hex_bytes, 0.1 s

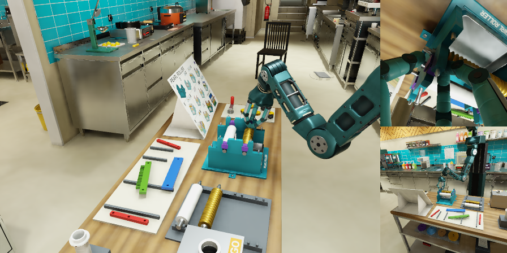R 221 479 920, -24 97 4, -25 -2 -97, 16, tips 0 -37 152, 5 3 153, -5 3 154. Base. Camera 603, -1 47 88, 100 3 0

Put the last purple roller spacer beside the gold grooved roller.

7ED80A7C2800800800D308008468008C587585473D872858800800800
